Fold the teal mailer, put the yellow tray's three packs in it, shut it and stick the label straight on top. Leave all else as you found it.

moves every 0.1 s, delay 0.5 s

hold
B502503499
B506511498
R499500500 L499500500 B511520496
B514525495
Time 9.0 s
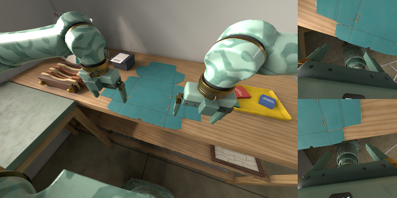C551 R544574294500600501597500477110e613517273 L468575315500600501598500478110e397530301 E514550

B513524495
B509516497
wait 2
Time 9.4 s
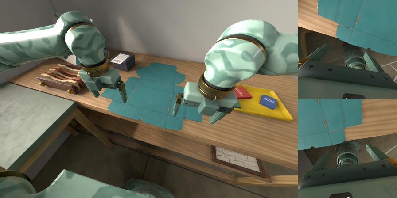C551 R544574294499600501597501477110e612517274 L468575315500600501598500478110e397530301 E514550

hold
hold
hold
hold
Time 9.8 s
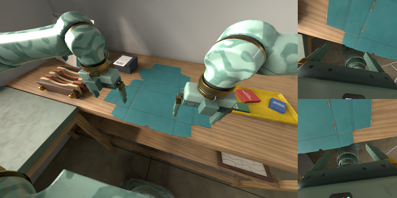C551 R544574294500600500597500477110e613517273 L468576315501600500598500478110e398530300 E514550

hold
hold
L501500499
L503500497499499499500
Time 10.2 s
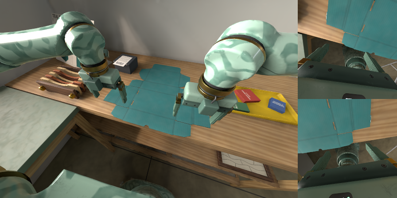C551 R544574294500600501597500477110e613517273 L468576315500600500598500478110e397530301 E514550

L506501495497497497500e500499500
L508501493496496496500e500499500
L511501491495495495500e500498500
L514502488494493494500e500497500
L517501486492491492500e501498500
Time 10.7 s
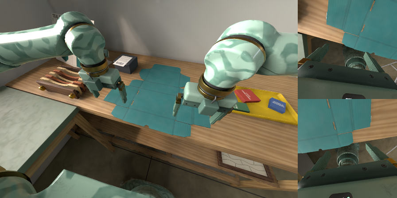C551 R544574294500600501597500477110e613517273 L468576315500600500598500478110e397530301 E514550

L520500484490489491500e500498500
L523498481488487491500e501498501
L525497479485484490500e501496500
L528494477482481489500e500495499
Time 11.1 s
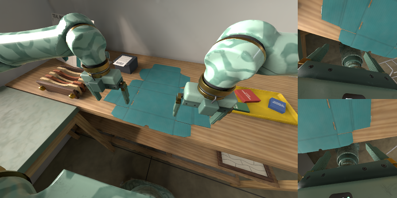C551 R544575294500600501597500477110e613517273 L472576312507600494599492485110e398529301 E514550

L531490477479478490500e500495500
L533485477476475490500e501496500
L535482480473472491500e500496500
L537478483469469491500e501496500
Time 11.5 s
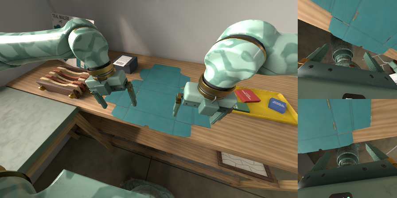C551 R544574294500600501597500477110e613517273 L481576305521596482598479504110e398528301 E514550

L538474489465466492500e501496500
L537471497461463494500e500495499
L536470507458461496500e502495500
L534471518456460497500e501494500
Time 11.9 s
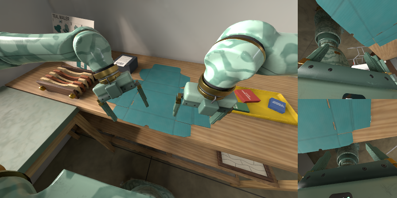C551 R544575294500600501597500477110e613517274 L495572296544582465586473544110e399526302 E514550

L530474530453458498500e501496500
L524476542452456497500e498496498
L515478552455456494500e496500497
L505477560463457490500e491503495
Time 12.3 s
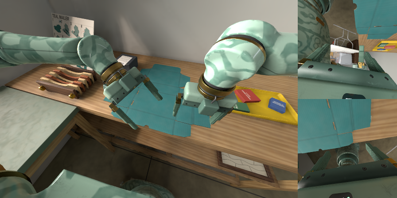C551 R544575294500600501597500477110e613517273 L511561293572555458549502587110e400523302 E514550

L493476568470458488500
L481477569474459488500e488510492
L473485563472461490500e490509493
L469496555465462490500e493508495
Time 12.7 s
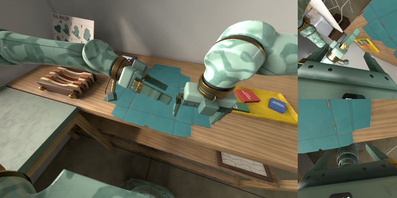C551 R544575294500600501597500477110e613518274 L522551307594529482496561579110e400522302 E514550

L469505545457464489500e496504497
L471514533453465487500
L471521523452465486500
L471525512453465487500
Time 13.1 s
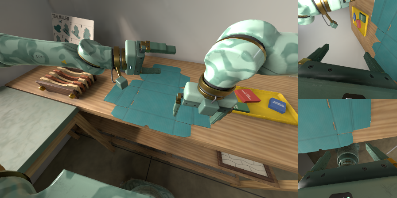C551 R544574294500600501597501477110e613517273 L517541335594515531475591534110e396524299 E514550

L471527503455466489500e504497502
L472528494457467491500e503498502
L473527486461468493500e503499502
L473525480463469496500e502500502
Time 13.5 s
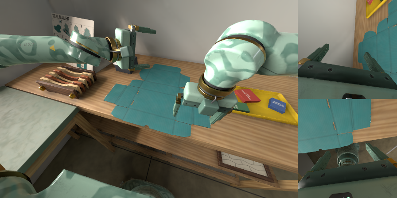C551 R544574294500600501597501477110e613517273 L505545352573531561492593463110e395525298 E514550

L475521475466471499500e502497502
L477517472469473501500e502497502
L478513470473475502500e503499502
L480509470476477504500e504498503
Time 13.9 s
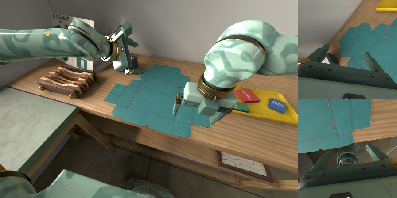C551 R544575294500600501597501477110e613517274 L493557352550561562536550421110e396524298 E514550

L481507470478480505500e502499502
L483503472481482505500e501499501
L484500473483484506500e501498501
L486498476485487506500e503498502
